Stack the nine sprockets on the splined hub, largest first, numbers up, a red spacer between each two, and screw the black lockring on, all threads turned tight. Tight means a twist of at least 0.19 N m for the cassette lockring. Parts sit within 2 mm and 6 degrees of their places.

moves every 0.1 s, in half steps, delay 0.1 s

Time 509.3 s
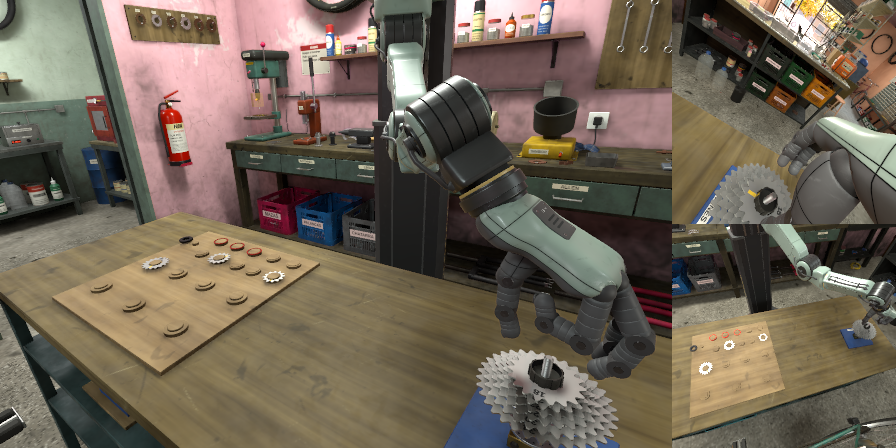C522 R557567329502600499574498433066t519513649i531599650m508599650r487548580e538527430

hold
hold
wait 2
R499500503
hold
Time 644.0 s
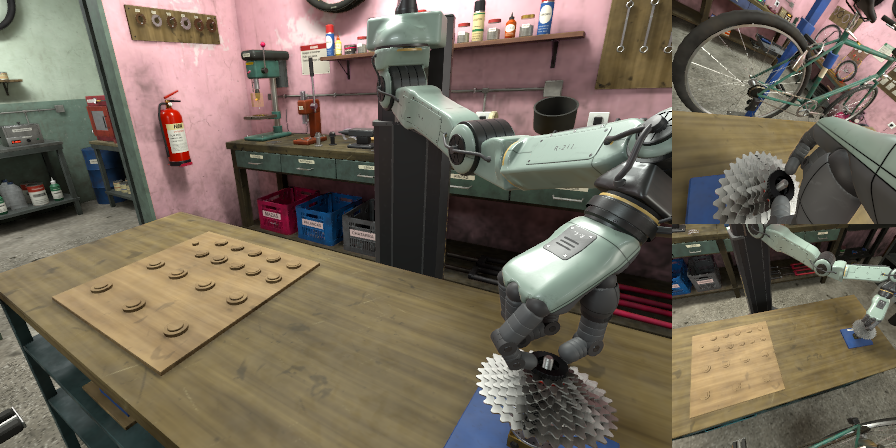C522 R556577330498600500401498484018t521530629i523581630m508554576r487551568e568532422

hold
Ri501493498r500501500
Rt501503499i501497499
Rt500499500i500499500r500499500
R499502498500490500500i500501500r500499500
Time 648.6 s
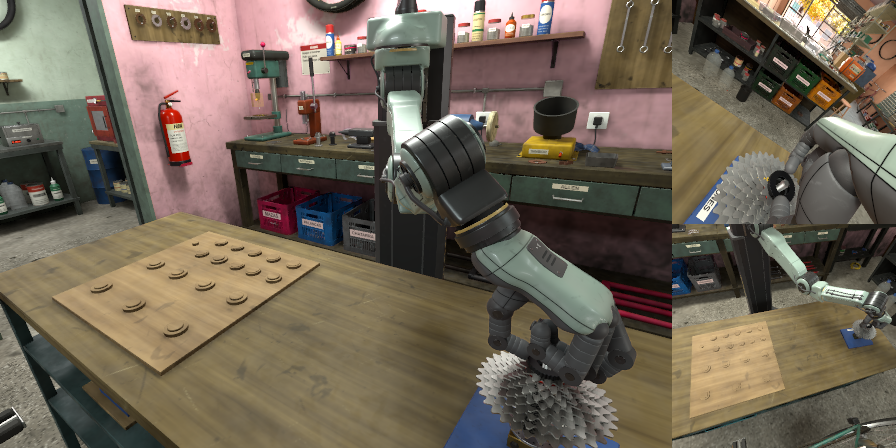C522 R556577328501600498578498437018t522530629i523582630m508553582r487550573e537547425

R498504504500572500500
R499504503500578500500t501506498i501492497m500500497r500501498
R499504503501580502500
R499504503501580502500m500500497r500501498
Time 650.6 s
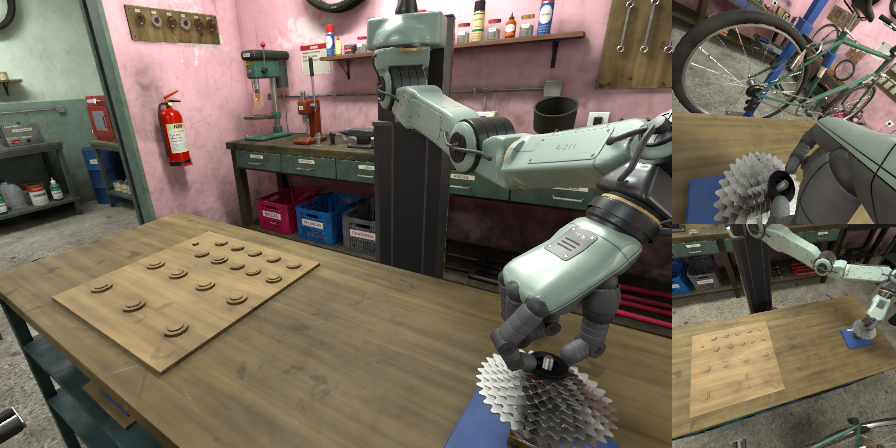C522 R556577330498600500401498485019t522530629i523582630m508554576r487552568e568532422

Rt501504499i501495499
Rt500501500i500498500
R500504500502498499500t500499500i500501500
R500504500502486499500
R500504500500472500500t500498500i500502500
R500502500500462500500
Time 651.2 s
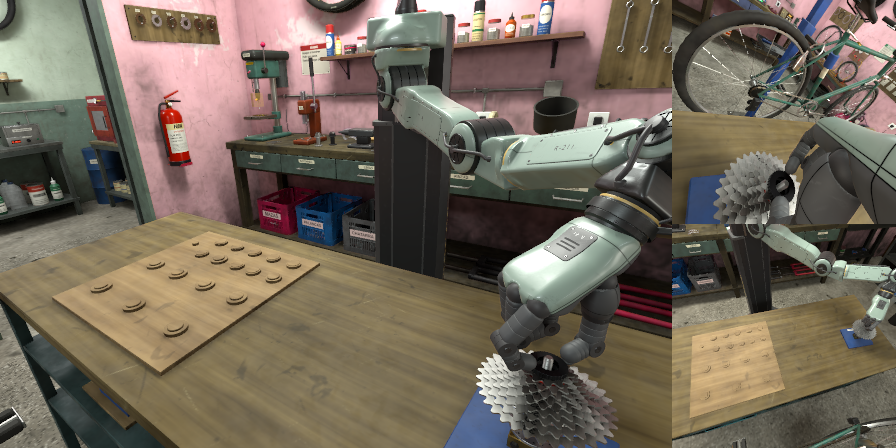C522 R556578330498600500402498481020t522529629i523582630m508554576r487552567e568535423

R499500498500456500500t500497500i500503500
R497498499500450500500i499503500
R496500501500440500500m500499503r500499503
R497500499499430498500m500499507r500497507
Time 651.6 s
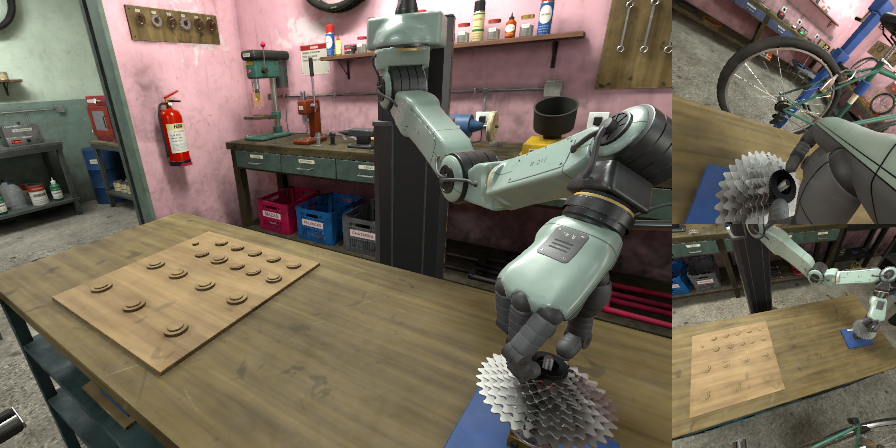C522 R556578330498600500413498450025t522526629i523586630m508554576r487552567e565550428

R497500499499424498500m500500507r500497508
R497500499499420498500m500500507r500498507
R499500498499420498500m500499506r500500505
R498500497499420498500m500499505r500500504
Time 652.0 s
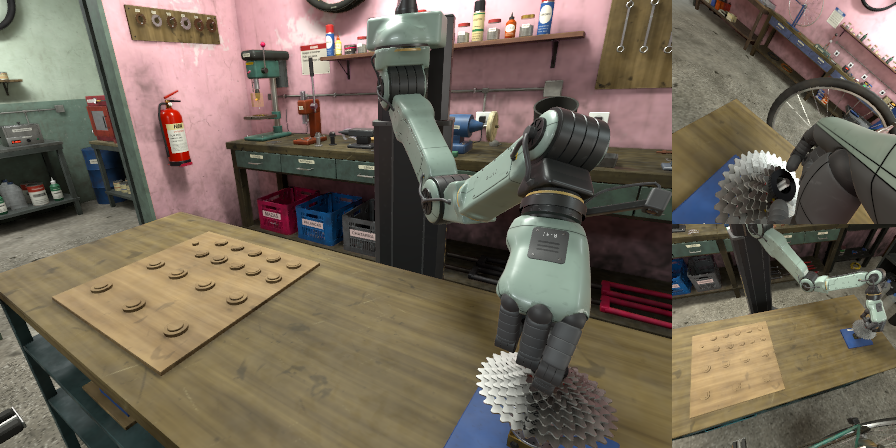C522 R556578330499600499454498411025t522526629i522587630m508554584r487548576e557563434

R498498497499420498500
R498500497499420498500m500500502
R499500498501420497500
R501500497501422497500
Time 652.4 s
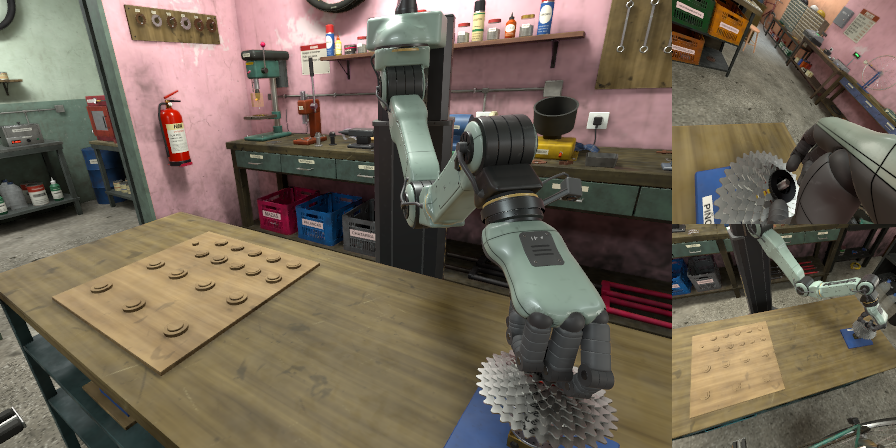C522 R555578329499600498514498401025t522526629i522587630m508553589r487548580e547564434

R499498496501426497500
R501498497501428497500
R500498500501436497500
R500498500502450499500
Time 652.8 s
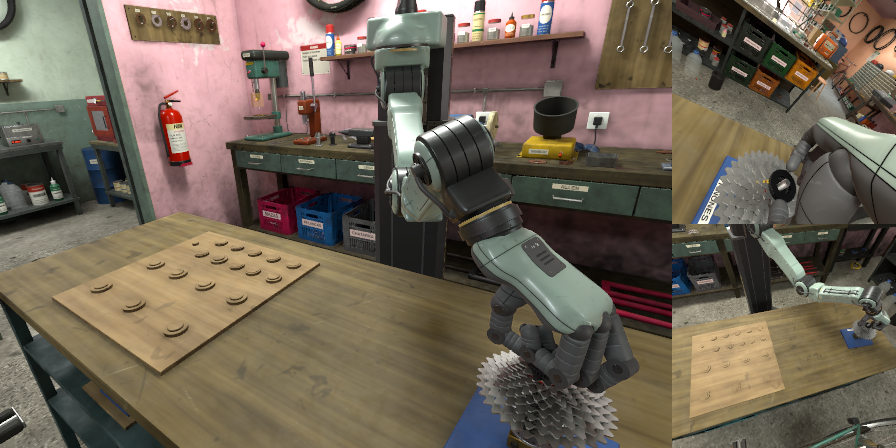C522 R556578328500600498566498425025t522526629i522587630m508553590r487548580e538553428

R502498499502456499500
R502498499500460500500
R500498500500468500500
R500498500500474500500
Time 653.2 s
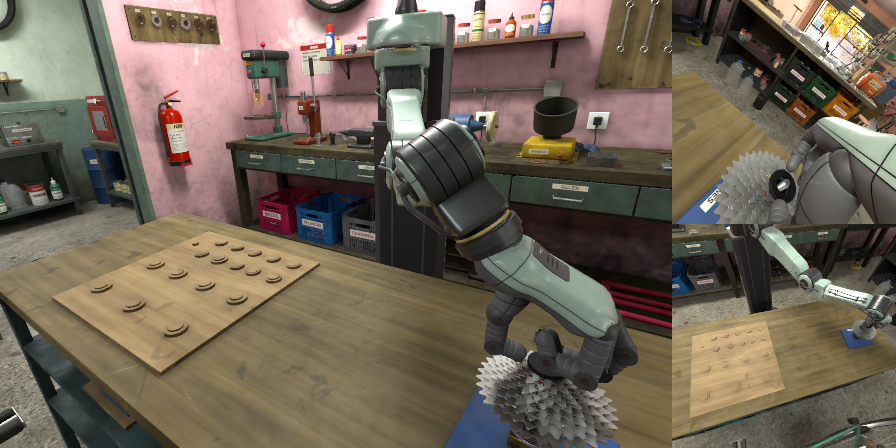C522 R556578328501600499589498454025t522526629i522587630m508553590r487548580e535538422

R500500500500484500500
R500500500500494500500
hold
hold
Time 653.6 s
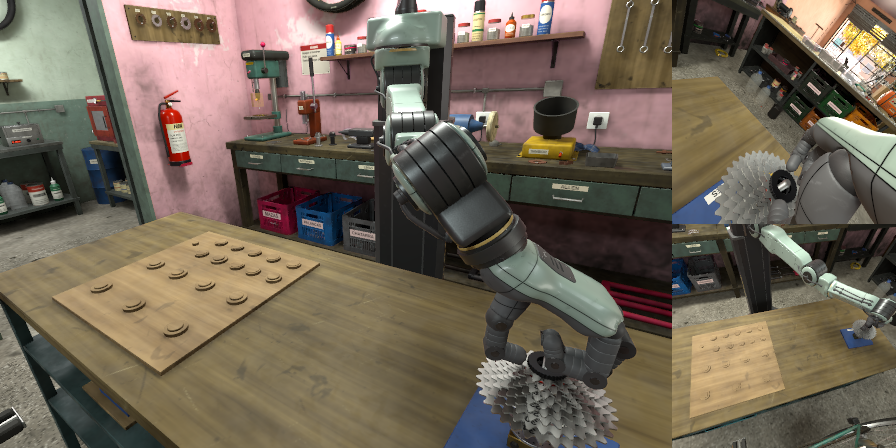C522 R556578328501600499594498466025t522526629i522587630m508553590r487548580e535527419

Rt500501500i500499500
Rt500505500i501496500
Ri501495500
Rt500504500i501495500
Rt500502500i500498500
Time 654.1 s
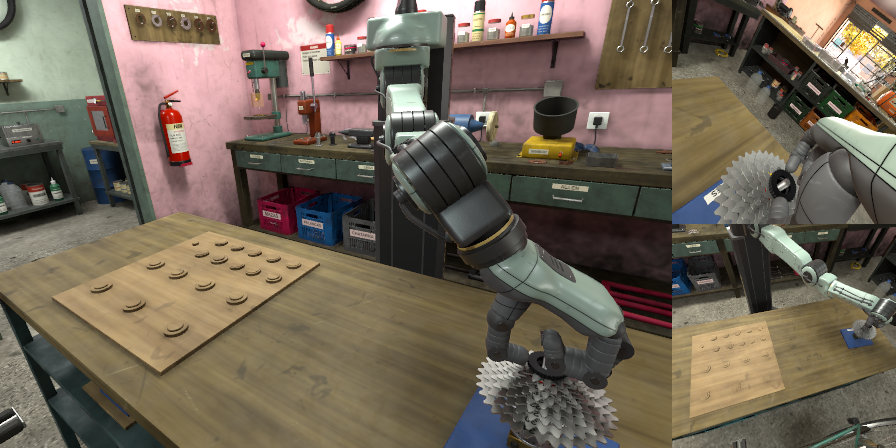C522 R556578328501600499594498466019t522529629i523583630m508553590r487548580e535527419

Rt500502500i500501500
Rt500499499i500498499m500500499
Rt500500499i500496499m500500497r500500497
R500500500m500499496r500500496
R498500501500510500500t500502499i501495499m500500496
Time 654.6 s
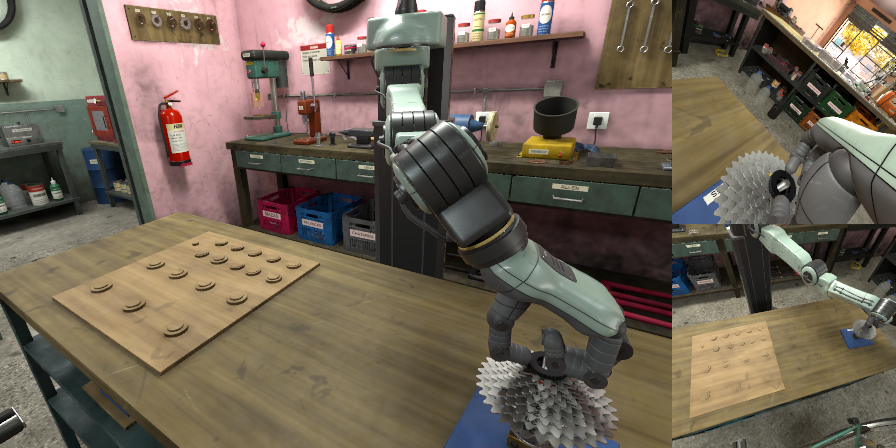C522 R556578328501600499594498466018t522530628i523582630m508553588r487548578e535527419

R498500501500520500500t500504499i501494498m500500496r500500497
R497500502500528500500i501493498m500500496r500500497
R497502502502536499500t501505499m500500496r500500497
R497500502499540498500t501505498i501492497m500500496r500501497
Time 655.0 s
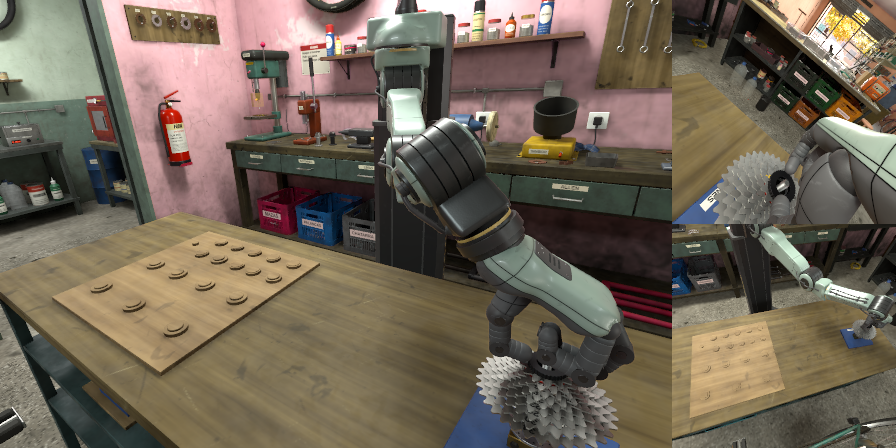C522 R556578328501600499587498450017t522531629i523582631m508552582r487548574e535538422

R497500502499542498500t501506498r500501497
R498502504500552500500i501491497m500501497r500501497
R498502504501564502500t500506498r500501497
R498502504500572500500m500501498
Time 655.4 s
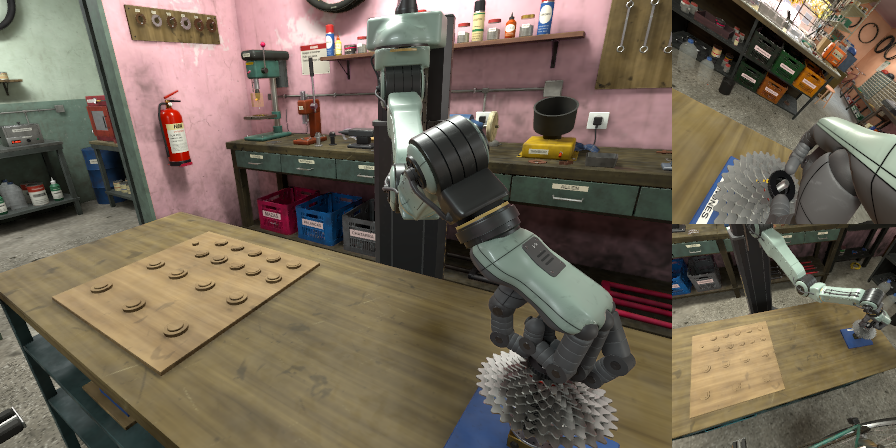C522 R556578328501600498562498422017t523531628i523582631m508553578r487550570e538553428

R498502504500576500500
R499502503501578502500m500501498r500502499
R501502504501580502500
R501502504500580500500
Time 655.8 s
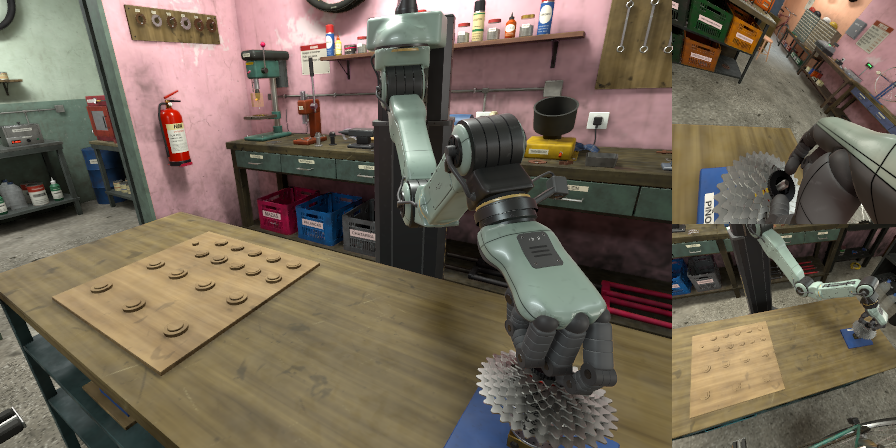C522 R555578329500600498509498400018t523531629i523582631m508554576r487551568e546563434

R501502504500580500500
R501502504501580502500
R502502503501580502500
R502502503501578502500
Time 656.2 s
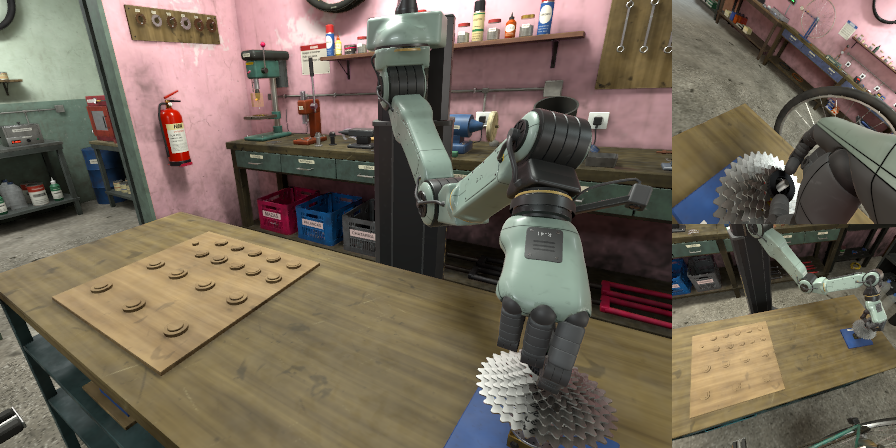C522 R555578329499600498450498414018t523531629i523581631m508554575r487552568e556563434

R504502502503576501500
R503502501503570501500
R503502501501558502500
R503502501501550502500
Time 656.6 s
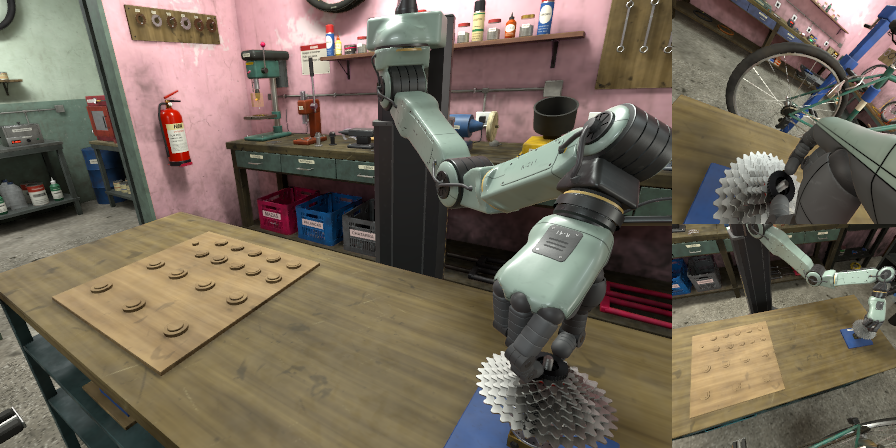C522 R556578330499600499412498453018t523531629i523581631m508554575r487552568e564552429

R503502501501544502500
R502502499500536500500
R502502499502526499500
R500502500502512499500
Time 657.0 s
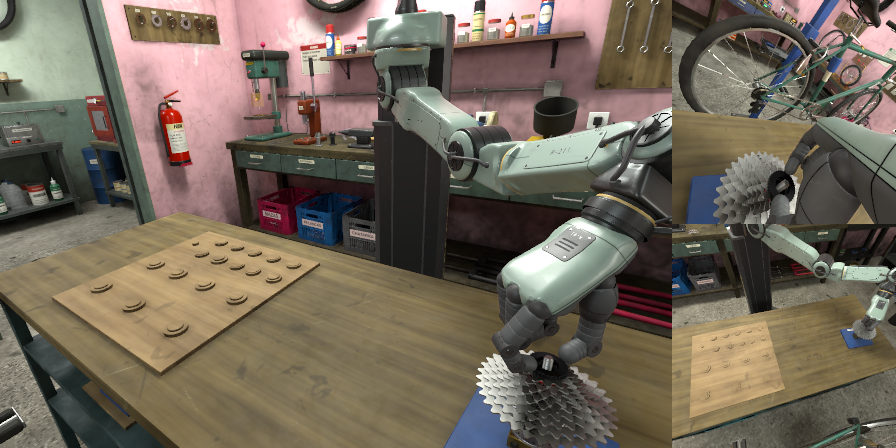C522 R556578330498600499402498482018t523531629i523581631m508554575r487552568e568536423

hold
hold
Rt500503499i501495498
R500502500500498500500t500501500i500499500
R500502500500486500500t500499500i500501500
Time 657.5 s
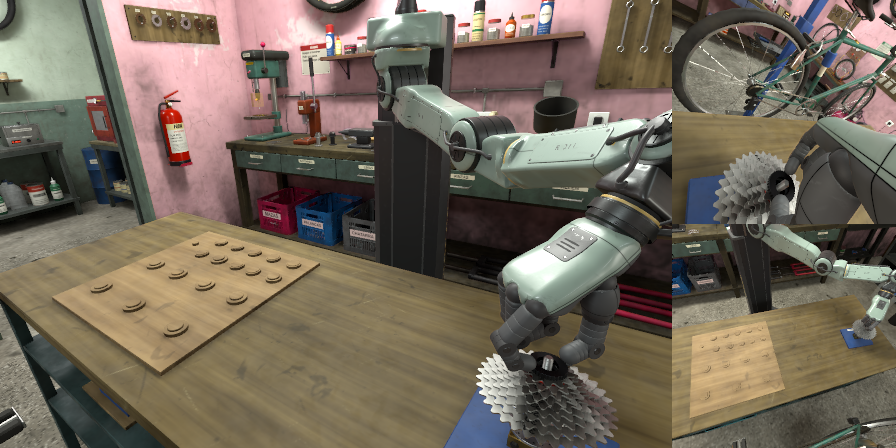C522 R556578330498600500401498485018t523531629i523581631m508554575r487552568e568532422

R500502500500474500500
R500502500500464500500t500498500i500502500
R499500498500456500500t500498500
R497500499500452500500t500496500i499505500
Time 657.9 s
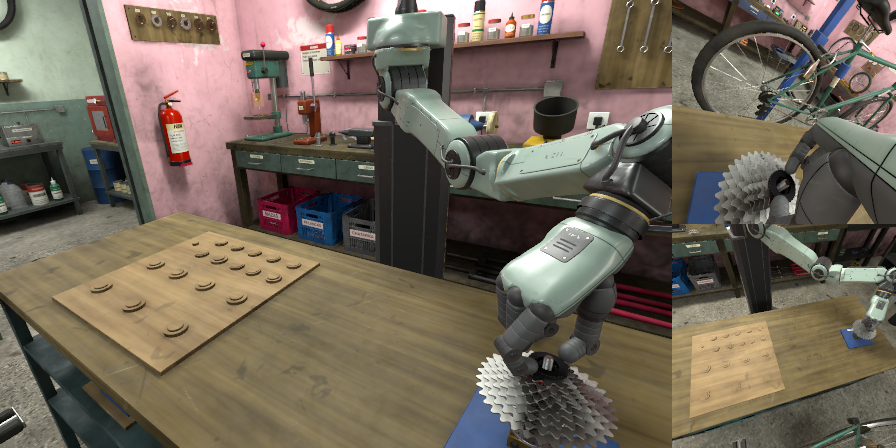C522 R556578330498600500405498469020t523530629i523583631m508554575r487552568e567543425

R497500499500442500500t500497500
R497500499500430500500m500499504r500498503
R497500499500424500500i500500499m500498508r500497507
R497500499499422498500m500498509r500497508
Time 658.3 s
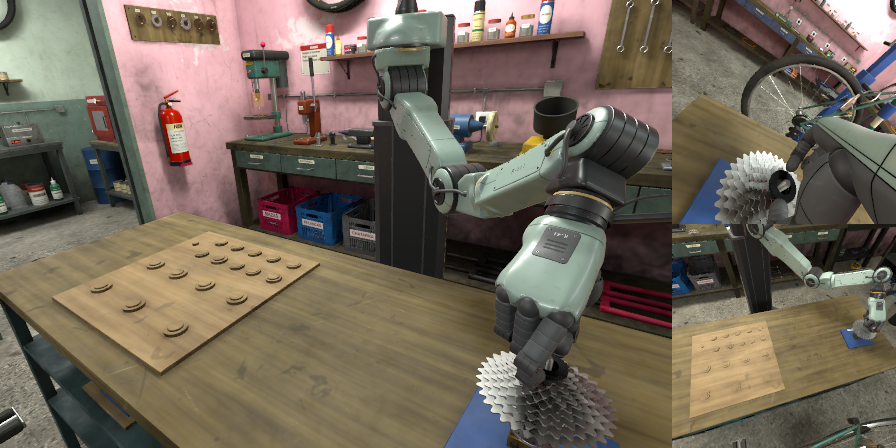C522 R556578330498600500428498430026t523526629i522587631m508554576r487551568e562557431

R496500498499420498500m500499508r500499507
R496500498499420498500t499500500m500500506r500500505
R498500497499420498500r500500503
R499500498501420497500
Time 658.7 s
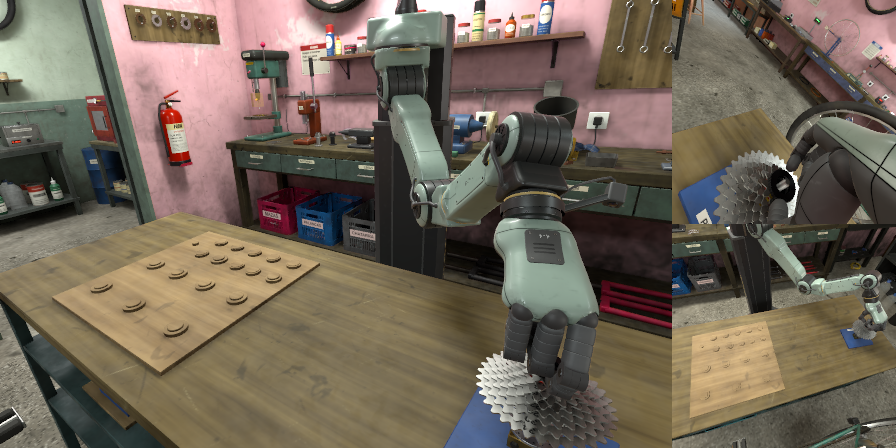C522 R555578329498600498482498402024t523526629i522587630m508552587r487549578e552565435

R499500498501422497500r500500501
R499498496501422497500
R499498496501424497500m500500501
R501498497501428497500
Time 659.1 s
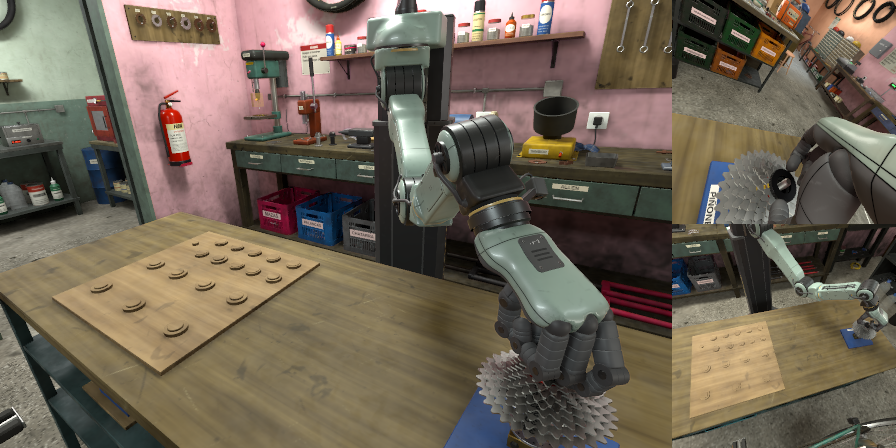C522 R555578329499600498541498409024t522526629i522587630m508552589r487549579e542560432

R502500499501436497500
R500498500501448497500
R500498500502456499500
R500498500500460500500
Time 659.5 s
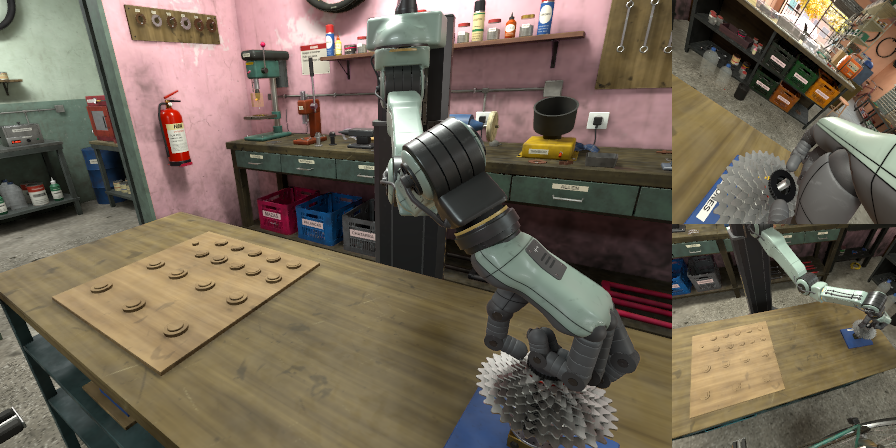C522 R556578328501600498579498439024t522526629i522587630m508552590r487549580e536547425

R500500500500466500500
R500500500500472500500
R500498500500484500500
hold
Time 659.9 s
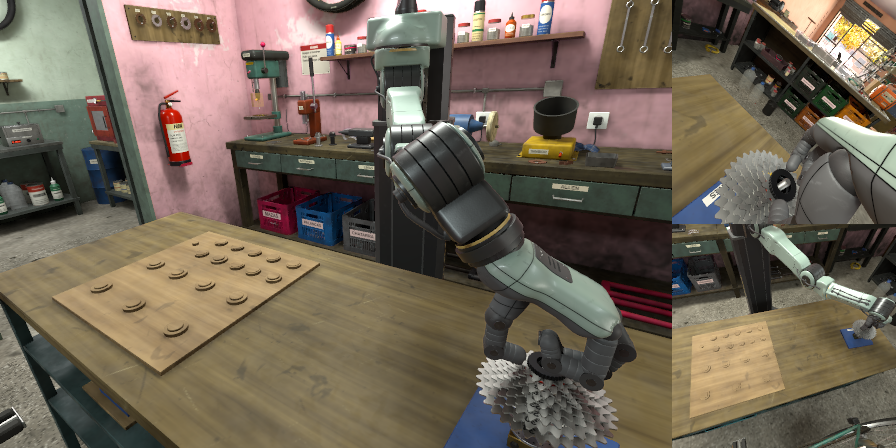C522 R556578328501600499593498462024t522526629i522587630m508552590r487549580e535531420

hold
R500500500500500500500t500502500i500499500
Rt500505500i500495500
hold
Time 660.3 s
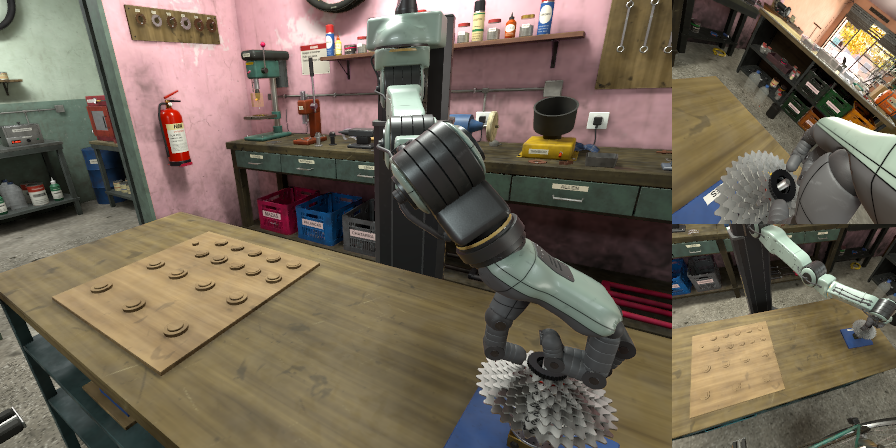C522 R556578328502600499593498465024t522526629i522586630m508552590r487549580e535529420

Ri500495500
Rt500502500i500500499
R500500500t500498500i500499500
Rt501500499i501496499m500500498r500500499
Rt501501499i501495499m500499496r500500496
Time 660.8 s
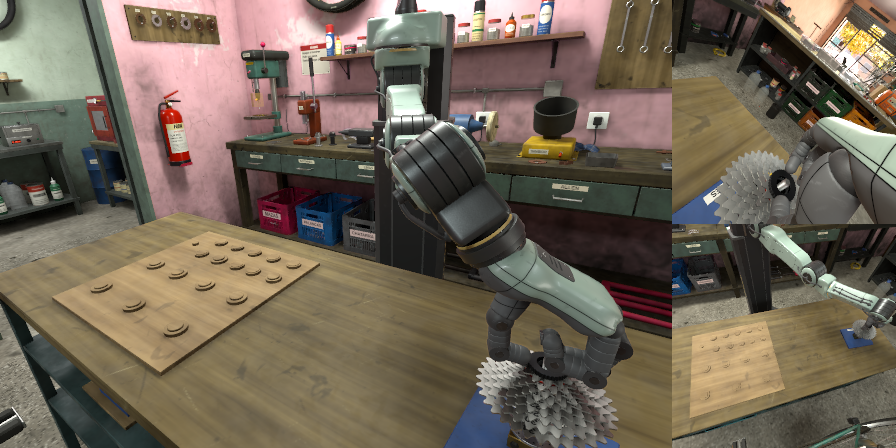C522 R556578328502600499593498464018t522530629i523582630m508552590r487549580e535529420

Ri500497499
Rt500503499i500496499m500500496r500500496
Rt500504499i501495499r500501497
R498500501500510500500m500500497r500501497
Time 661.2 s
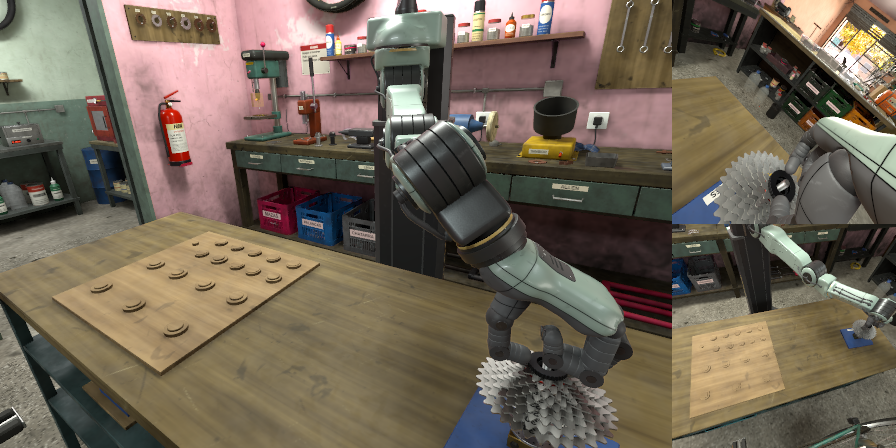C522 R556578328502600499593498464017t522530629i523581630m508552585r487549575e535529420

R498502501500522500500i501494498m500500497r500501497
R498502501500530500500t501505498i501494498m500500497
R498502501500538500500i501493498m500501497r500501498
R498502501500542500500
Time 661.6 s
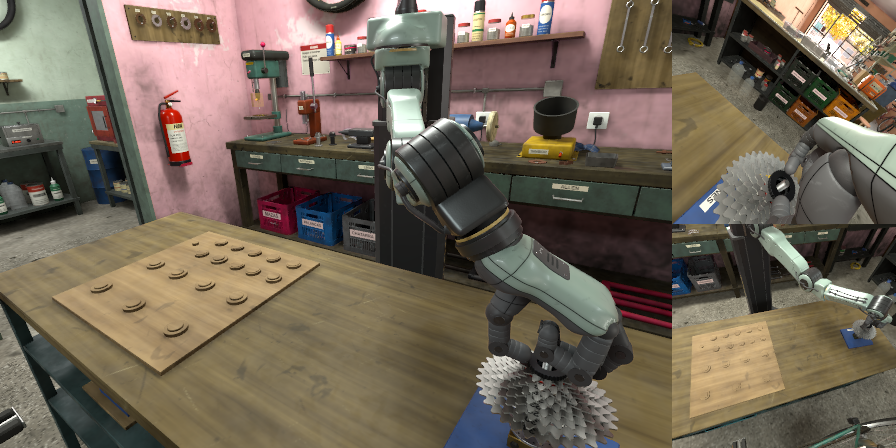C522 R556578328501600498586498448017t522530629i523581630m508552581r487550571e535539423

R498502501500546500500t501506497i501492497m500501497r500501497
R498502501502558499500
R499502503502568499500
R499502503500576500500m500501498r500500499
